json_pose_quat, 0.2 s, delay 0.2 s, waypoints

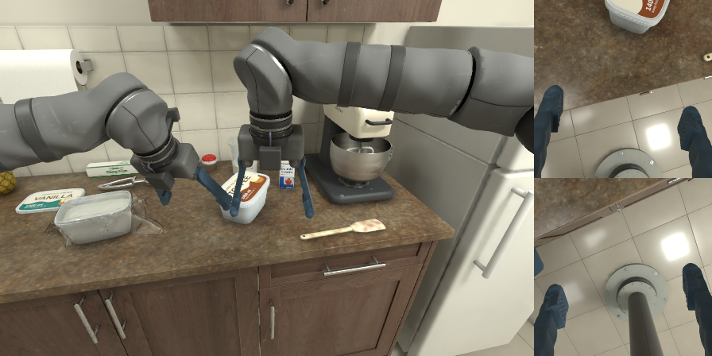R 521 -54 244, 11 -3 -99, -14 -99 1, 124. L 597 100 222, 44 -18 -88, -29 -96 5, 124. Camera 110 -8 543, 87 -8 -49, -9 -100 0
{"right": {"position": [0.521, -0.054, 0.244], "rotation": [0.010, 0.996, -0.069, 0.055], "gripper": 0.124}, "left": {"position": [0.597, 0.100, 0.222], "rotation": [0.061, 0.960, -0.134, 0.239], "gripper": 0.124}}

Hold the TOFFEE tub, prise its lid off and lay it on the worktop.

{"right": {"position": [0.610, -0.030, 0.223], "rotation": [0.014, 0.990, -0.107, 0.095]}, "left": {"position": [0.682, 0.079, 0.158], "rotation": [0.087, 0.914, -0.186, 0.349]}}
